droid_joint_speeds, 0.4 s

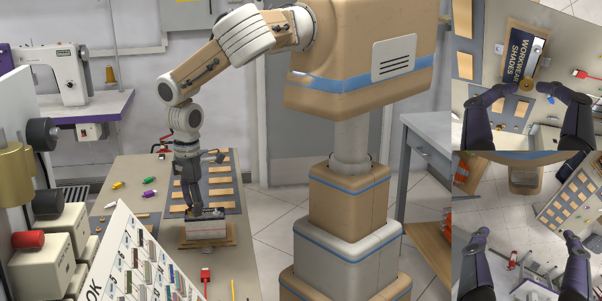R joints 149 -16 -129 51 63 106 -157, 283 30 527, 0 0 -100, 0 100 0, 126, tips 0 -74 146, 0 74 147. L joints 75 131 -110 122 -58 -7 59, 17 566 87, 0 0 -100, -96 29 0, 27, tips 0 22 130, 0 -21 130. Torso joints 613. Base. Camera -804 1058 623, 75 -55 -38, -61 -79 -6

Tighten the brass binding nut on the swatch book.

[0.00, 0.00, 0.02, -0.02, -0.03, 0.03, -0.02, 0.00, 0.000, 0.000, 0.000, 0.000, 0.000, 0.000, 0.16, 0.04, 0.02, 0.01, -0.18, -0.04, 2.00, 0.79, 0.000, 0.000, 0.000, 0.000, 0.000, 0.000, -0.005, 0.000, 0.000, 0.000]
